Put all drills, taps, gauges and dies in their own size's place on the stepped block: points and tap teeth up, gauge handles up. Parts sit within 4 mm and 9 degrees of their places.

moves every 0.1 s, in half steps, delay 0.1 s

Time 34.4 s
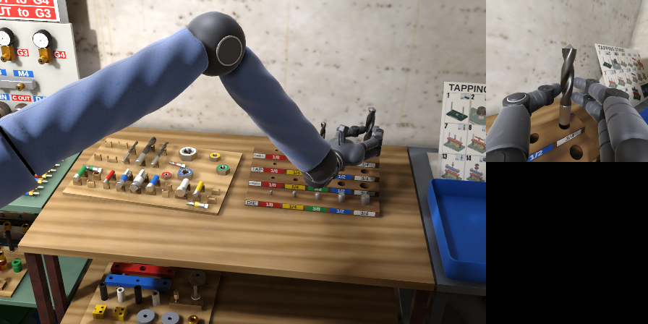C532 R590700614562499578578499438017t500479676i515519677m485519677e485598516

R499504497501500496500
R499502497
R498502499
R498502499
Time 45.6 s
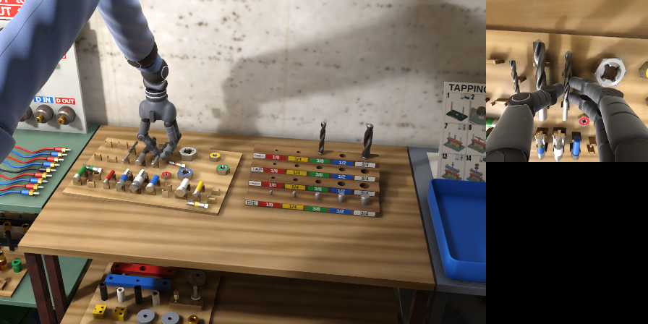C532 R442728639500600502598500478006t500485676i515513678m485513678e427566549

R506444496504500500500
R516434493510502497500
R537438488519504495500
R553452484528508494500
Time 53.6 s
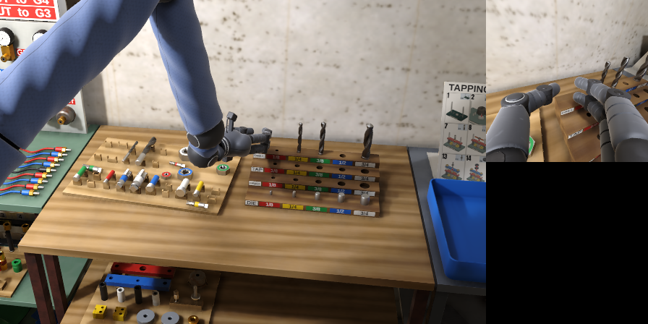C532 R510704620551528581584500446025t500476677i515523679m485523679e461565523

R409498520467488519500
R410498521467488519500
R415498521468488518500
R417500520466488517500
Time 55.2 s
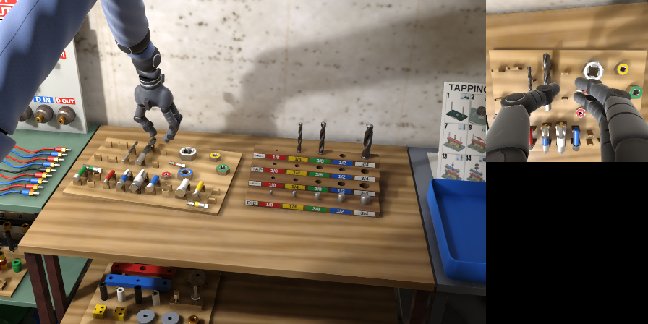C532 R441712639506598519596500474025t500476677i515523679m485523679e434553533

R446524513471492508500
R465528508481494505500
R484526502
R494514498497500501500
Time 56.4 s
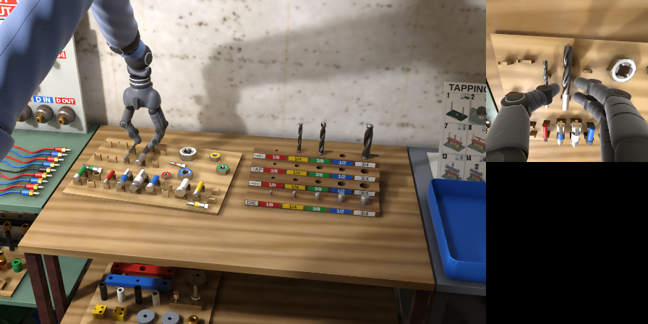C532 R430720642500600501598500478025t500476677i515523679m485523679e425563547

hold
hold
hold
hold
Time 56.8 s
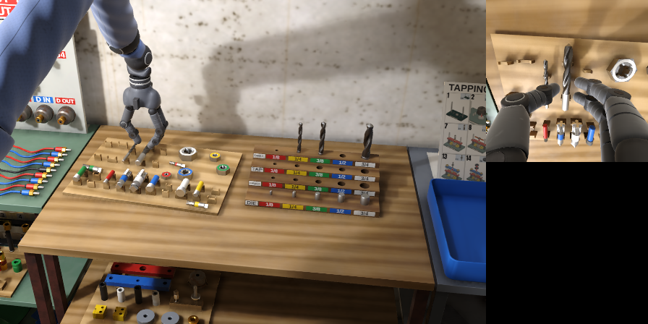C532 R430720642500600501598500478025t500476677i515523679m485523679e425563547

R501508498
R501522498503498499500
R501530498
R500528496
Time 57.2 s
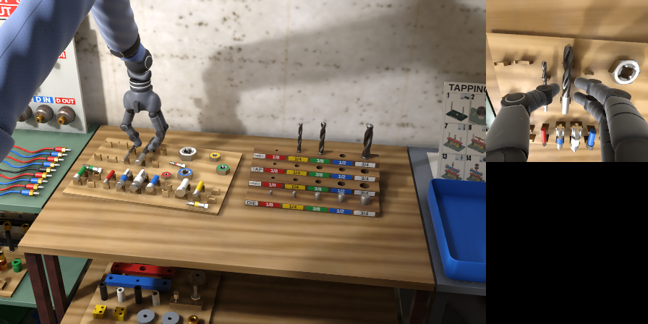C532 R430723642500600501598500479025t500476677i515523679m485523679e425564548

R500520496
R499514497
hold
hold
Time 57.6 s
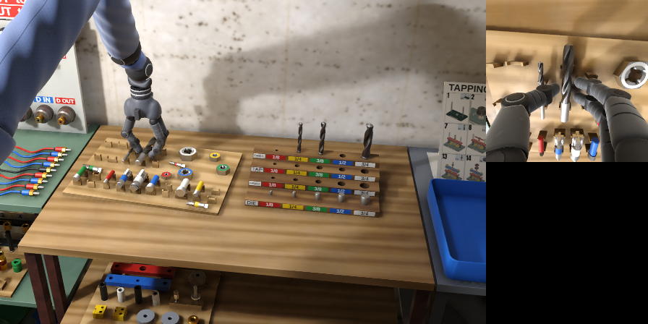C532 R430728642501600502598500479025t500476677i515523679m485523679e426568550

hold
hold
Rt500505500i500494500m500494500
hold
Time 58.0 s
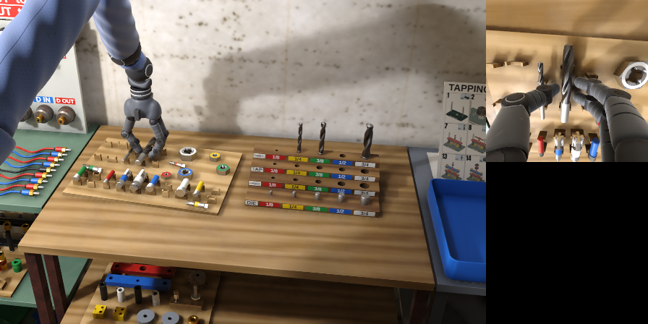C532 R430728642501600502598500479024t500476677i515523679m485523679e426568550

Rt500505500i500494500m500494500
Rt500501500i500494500m500494500
Rt500502499i500498499m500498499
Rt500509496i500493497m500493497
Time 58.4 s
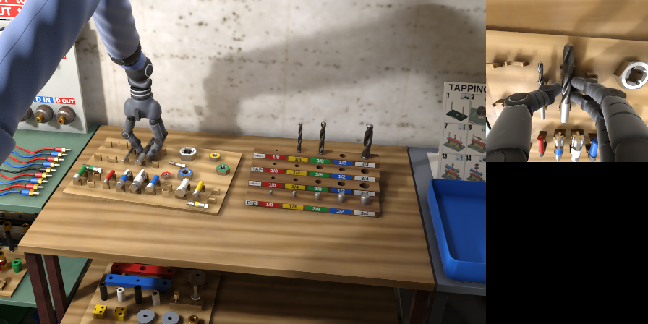C532 R430728642501600502598500479015t500479677i515517679m485517679e426568550

Rt500518493i500489495m500489495
Rt500522491i500485494m500485494
Ri500485494m500485494
Ri500484493
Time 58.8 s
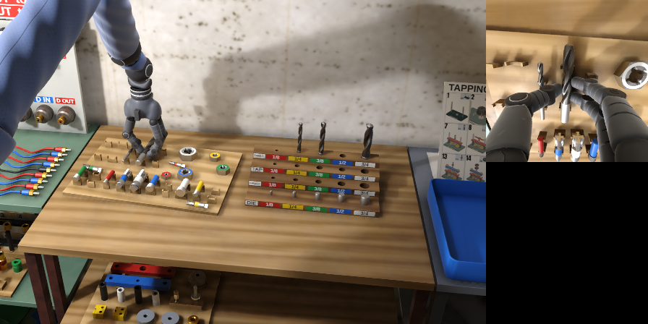C532 R430728642501600502598500479012t500482676i515516678m485516678e426568550

hold
hold
R500480496
R501462496
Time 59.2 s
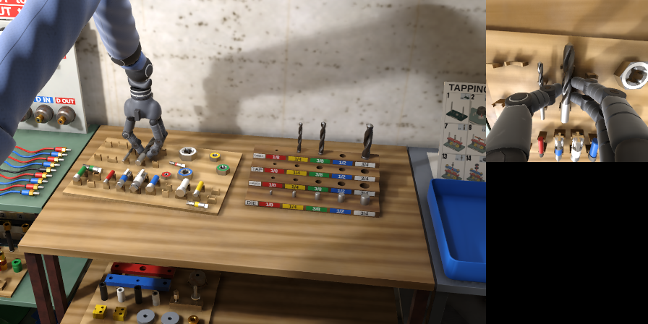C532 R430728642501600502598500479012t500482676i515516678m485516678e426568550

R508440495504500500500
R521426491511502498500e508460469
R543434482521502495500e517452457
R565448476528502494500e535456447
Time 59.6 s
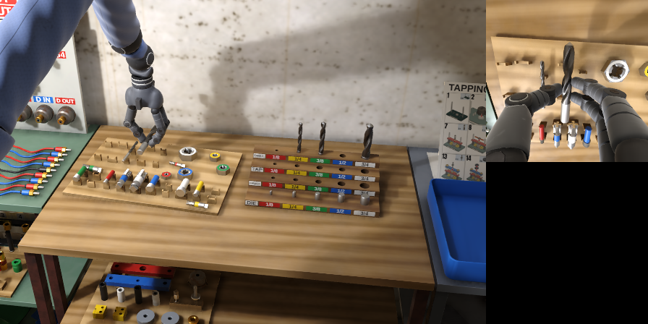C532 R434716641502600508598500478012t500482676i515516678m485516678e427560544

R575462473533502493500e550466442
R579468473535504492500e555474442
R579470473538504491500e552478443
R577468474538504491500
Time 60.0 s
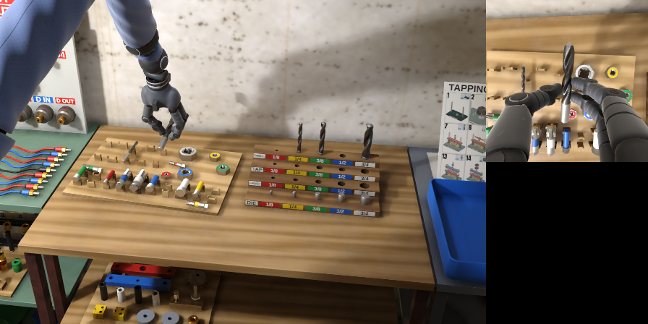C532 R451709636508594532597500476012t500482676i515516678m485516678e436549530

R575468473536504490500
R577468472534504490500
R584470472536504490500
R585472473536504490500
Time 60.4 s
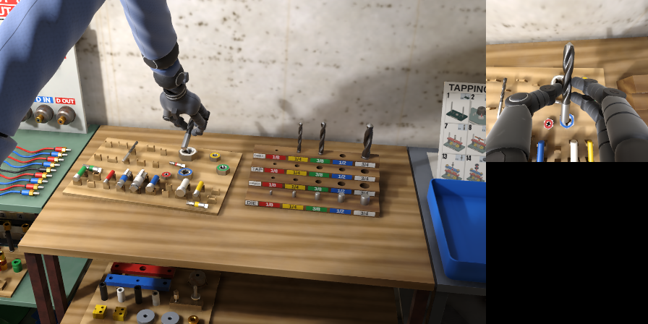C532 R468703631515582555596500474012t500482676i515516678m485516678e445544517

R588474472537504488500
R594472472537504488500
R596474473534504490500
R600474474534504490500e555538480
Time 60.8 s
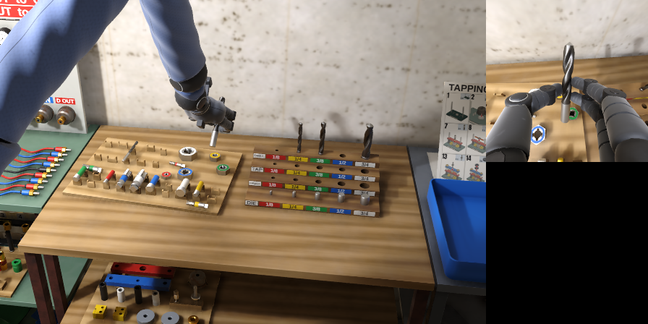C532 R488697626523563574596500471012t500482676i515516678m485516678e456545506

R600478474534504490500e554544489
R603478473531504491500
R603480473530504490500
R604482474528504489500e540558513
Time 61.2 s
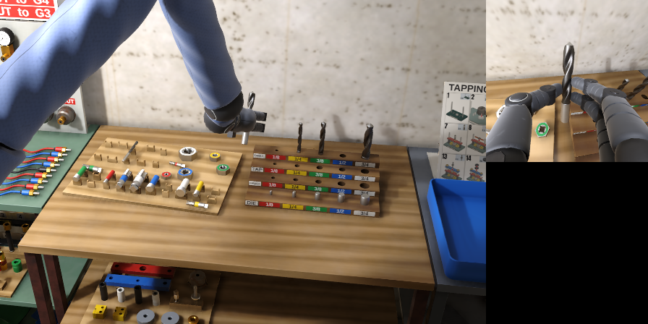C532 R510693621529543586595500468012t500482676i515516678m485516678e466552502

R602486475527506491500e533562526
R601486477525506490500e539568521
R603486478523504492500
R603488478523504492500
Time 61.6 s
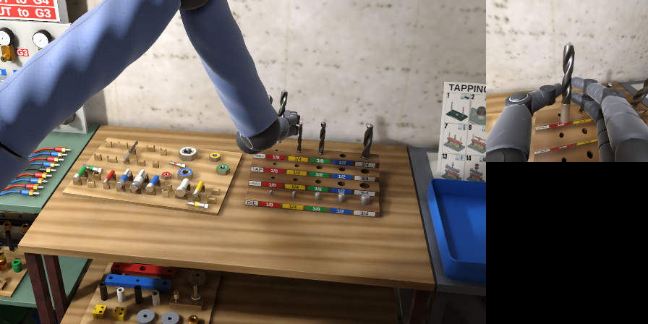C532 R532690617534525591594499465012t500482676i515516678m485516678e474562503

R605490478521506491500
R605492478520506493500
R602492479518506492500
R599498482518506492500
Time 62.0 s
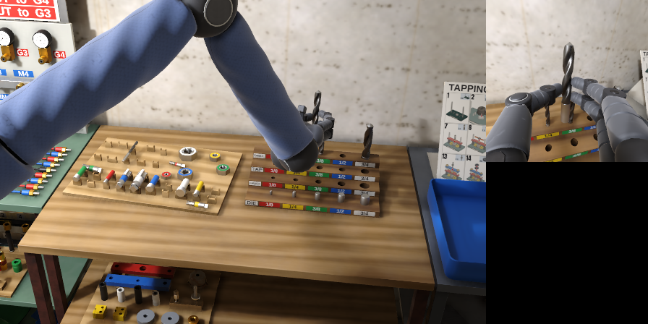C532 R555688612537510592593500463012t500482676i515516678m485516678e481575505

R586512494516504493500
R569526505512504496500
R543538517508504497500
R521542523
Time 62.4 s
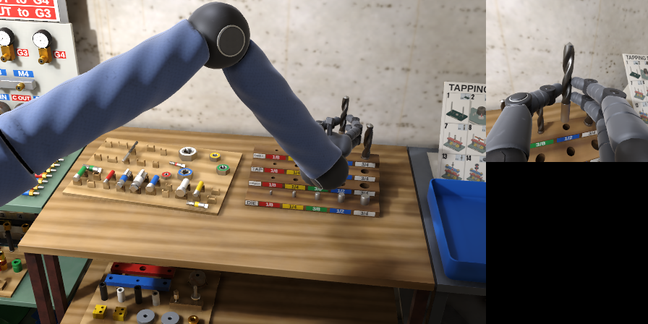C532 R573692612539500592592500461012t500482676i515516678m485516678e487591510

R507538522
R502528518e508548512
R499516508
R499502502
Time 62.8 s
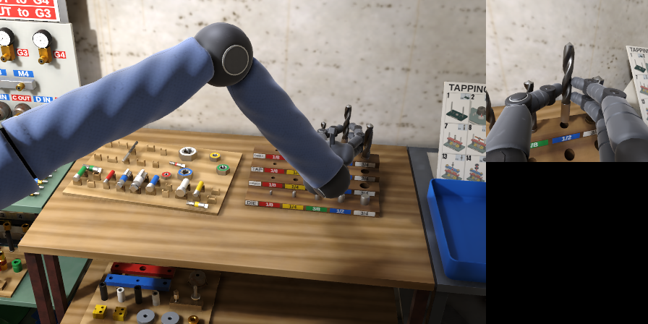C532 R575700617540499592592499460012t500482676i515516678m485516678e488602513

hold
hold
Rm500484493
hold
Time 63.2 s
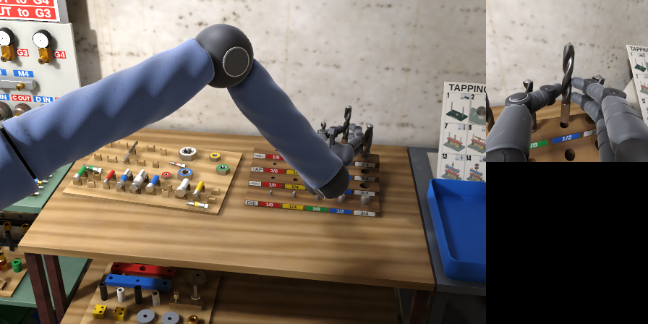C532 R575700617540499592592499460012t500482676i515516678m485516678e489602513

R496498499
R496496500
hold
hold
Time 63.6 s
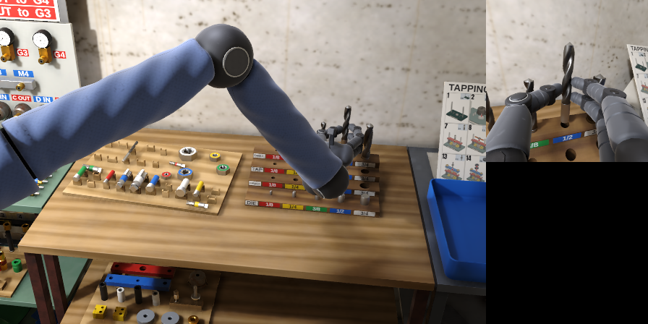C532 R575700617540499592592499460012t500482676i515516678m485516678e489602513

hold
R499496497
hold
hold
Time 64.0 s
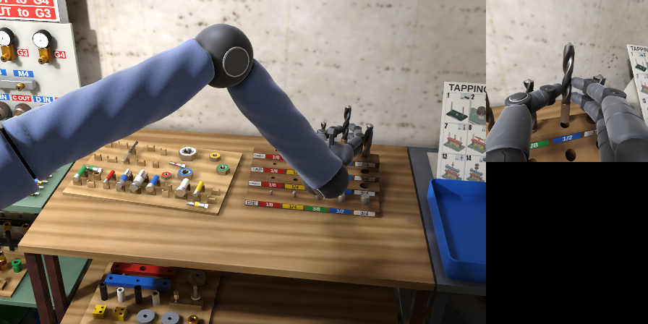C532 R575700617540499592592499460012t500482676i515516678m485516678e489602513

R497502497501500498500
R499506497
R499508497503502499500
R499506497
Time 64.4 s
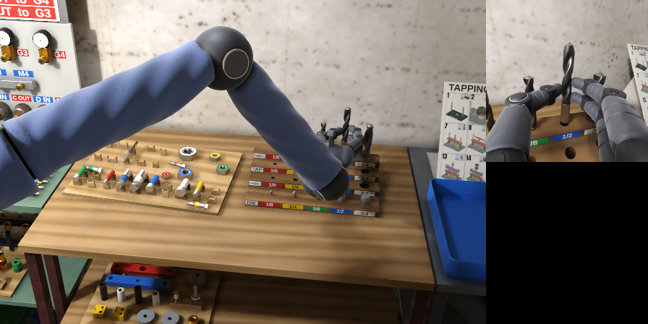C532 R575702617540498592592499460012t500482676i515516678m485516678e489604514

R497506497
R499504497
R499506497
R498506499
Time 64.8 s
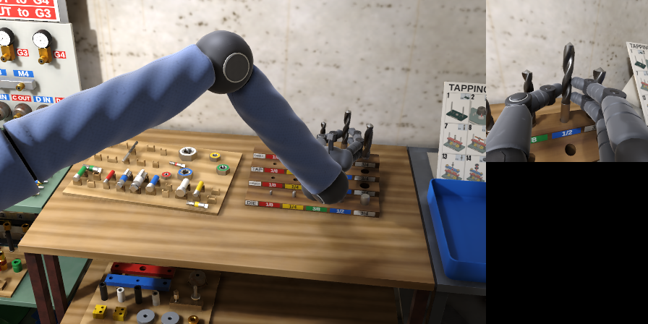C532 R575704617541497591591499459012t500482676i515516678m485516678e489606515

R496504499
hold
hold
hold
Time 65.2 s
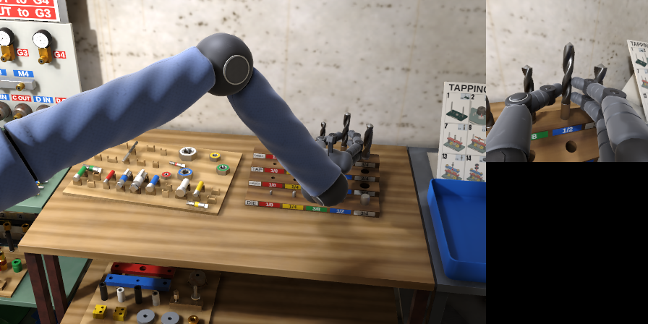C532 R575705617541498591591499459012t500482676i515516678m485516678e489608515

hold
R499506497
R498518499
R498524499
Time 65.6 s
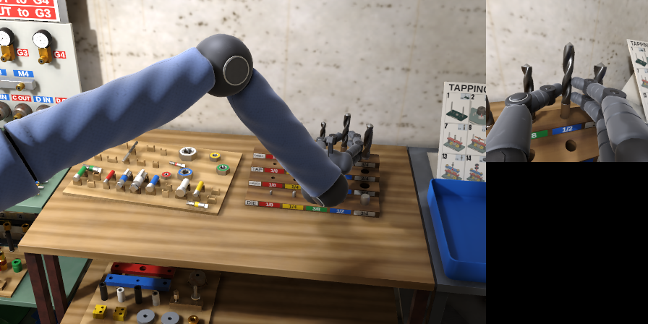C532 R575707617541498591591499459012t500482676i515516678m485516678e489608516

R499524497
R497522497
R499514497
R499504497
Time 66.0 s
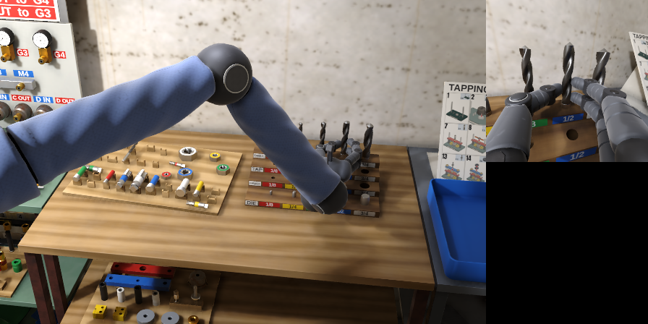C532 R575713617540498591591499460012t500482676i515516678m485516678e488614518

hold
hold
Rt500510496i500492497m500492497
Rt500499500i500499500m500499500
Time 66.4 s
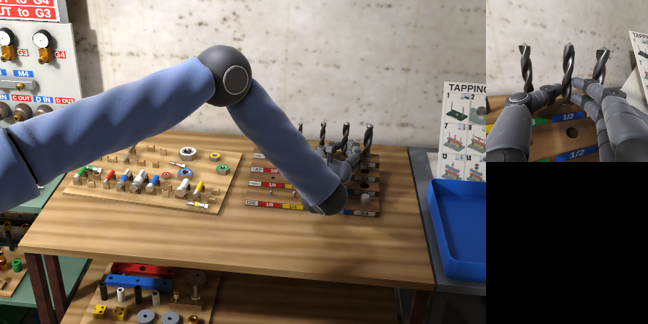C532 R575713617541497591591499459012t500482676i515516678m485516678e488615518

Rt500498500i500501500m500501500
Rt500498500i500503500m500503500
Rt500497500i500504500m500504500
Rt500496500i500506500m500506500
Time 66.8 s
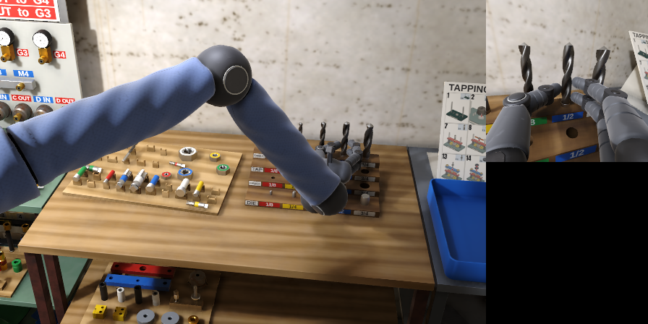C532 R575713617541497591591499459018t500478677i515518678m485518678e488615518

Rm500504500
Rt500499500
Ri500501500
hold
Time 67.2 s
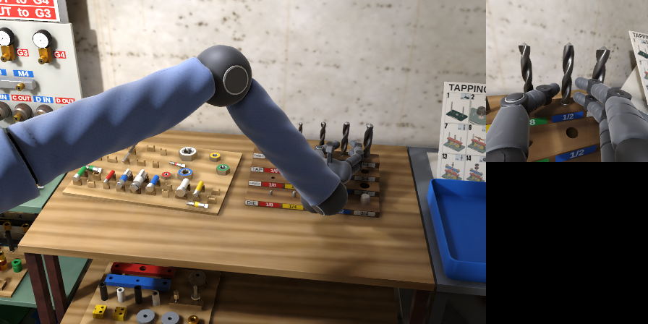C532 R575713617541497591591499459026t500475677i515524678m485523678e488615518

R495494492
R488486476
R485480466
R485478466
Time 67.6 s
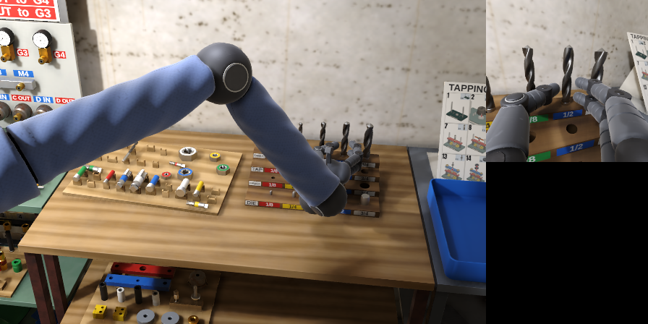C532 R574712614541498591591499459025t500475677i515524678m485523678e488613518

R488482476
R494492489
hold
hold
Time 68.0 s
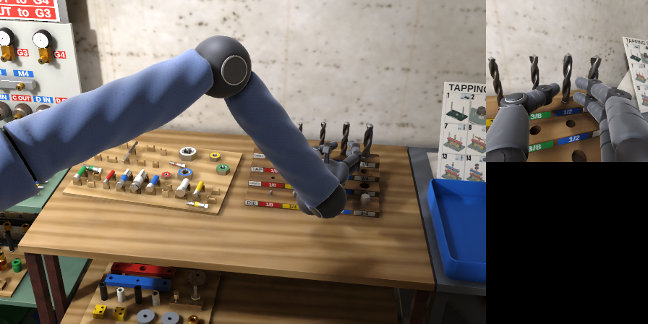C532 R572710610541498591591499459025t500475677i515524678m485523678e488610517

hold
R493482484t500501500i500499500m500499500e504502495
R484470470t500506498i500495498m500495498e502482488
R460464472495498502500t500503500i500496500m500496500
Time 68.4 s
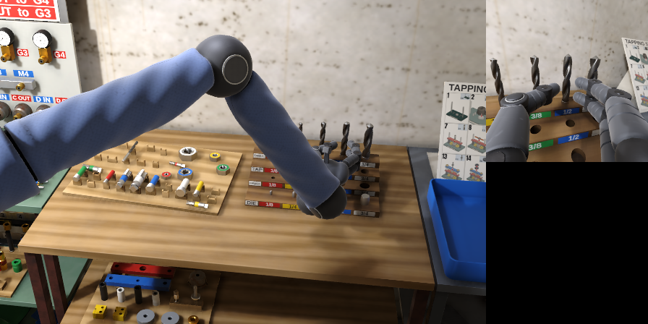C532 R571708608541498591591499459024t500476677i515523678m485523678e488609516

R431466484490496503500t500504499i500496499m500496499
R409474502488496504500t500510497i500492498m500492498
R397486516486496508500t500501500i500499500m500499500
R392490525484494507500t500505499i500495499m500496499
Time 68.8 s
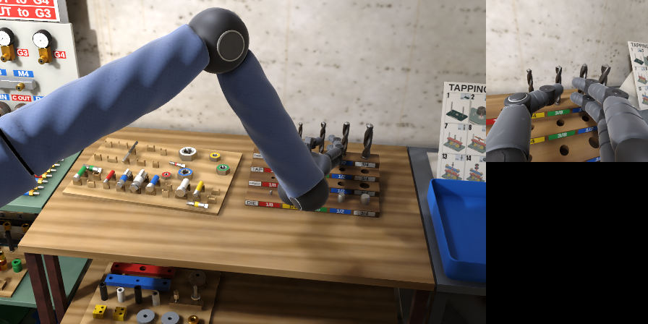C532 R556703606540505592592498460009t500484674i515516677m485516676e487594512

R393492527484494507500t500495502i500503501m500503501
R396492526484494509500i500502501m500503501e486448482
R394492526482494508500
R394492526480496507500
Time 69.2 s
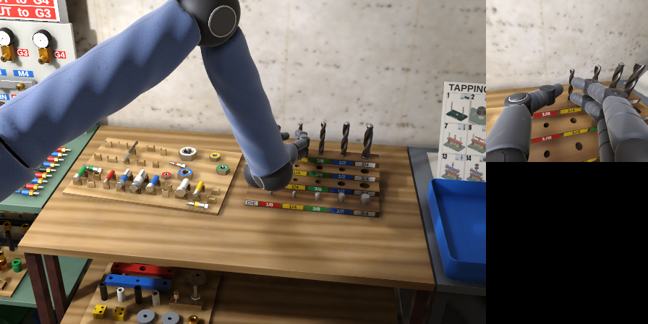C532 R534702612537517591593499463014t500481676i515517678m485518677e483580508

R394494526480498507500
R394494526478498507500
R396496524476500506500
R396498526474502507500e478462491
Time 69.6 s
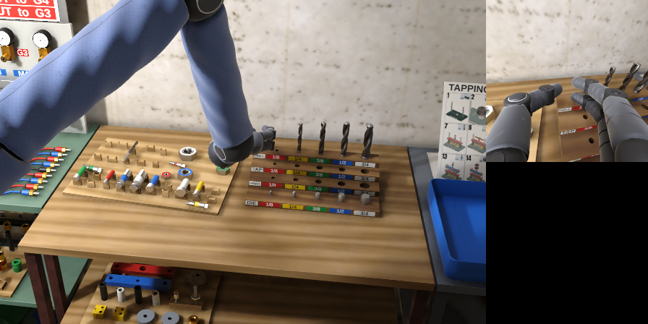C532 R511702618535532588593498464015t500480676i515518678m485518678e477567504

R396500526474502507500
R396500524472504506500
R397502522468504505500
R396502526467506502500
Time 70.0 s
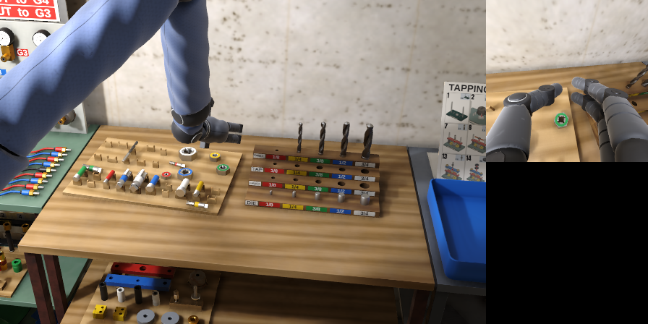C532 R489703624535549580592496462016t500480676i515518678m485518678e471559503

R397504527463508501500
R400508526461508500500
R405508524462508498500
R412510522463510496500
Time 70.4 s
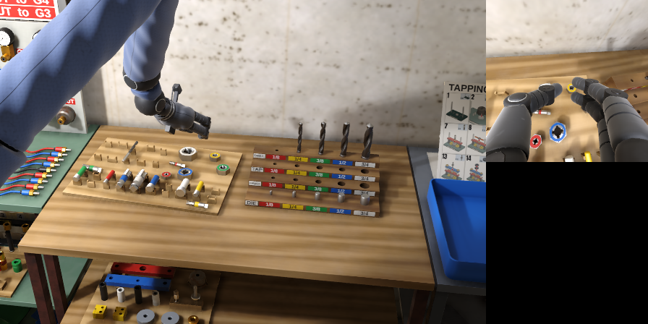C532 R467705630538568563591486460016t500480676i515518678m485518678e463557512

R417512521463510496500e467548581
R426510521467508496500e471554577
R438508517470506495500
R443508514472504496500
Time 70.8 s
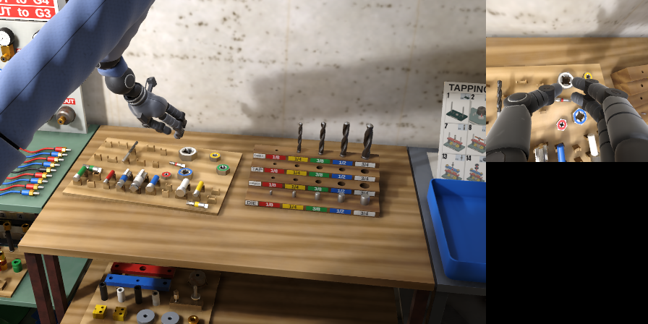C532 R450708634543580541587474459016t500480676i515518678m485518678e455564527

R446508511476504495500
R449508510476502495500
R450506513476502495500
R450506513476502495500
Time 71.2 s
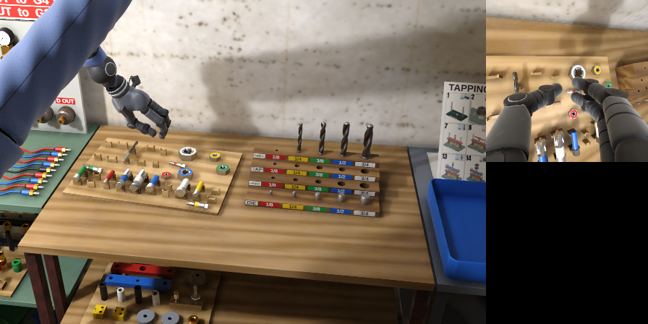C532 R438710637547585525585463463016t500480676i515518678m485518678e442568541

R448506512476502495500
R448506512476500495500
R447508514477500493500
R446508513477500493500
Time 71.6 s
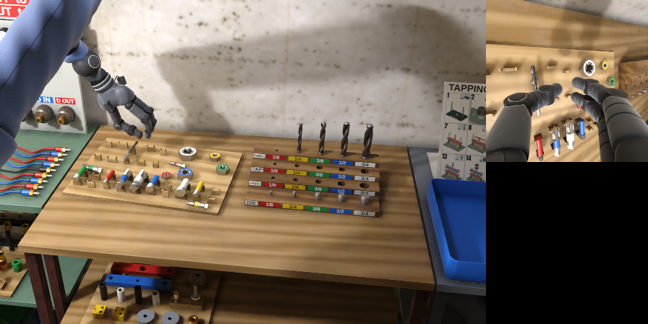C532 R428712640551586509583454469016t500480676i515518678m485518678e424571553

R443510514474500494500
R444516513474500494500
R448524512477500493500
R466530506484500496500
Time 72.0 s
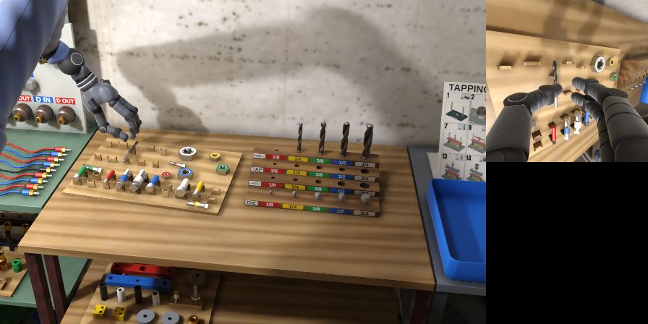C532 R415716644555583493581445479016t500480676i515518678m485518678e401577564

R483528500
R497514497498500499500
R501500496500498500500
R499494497
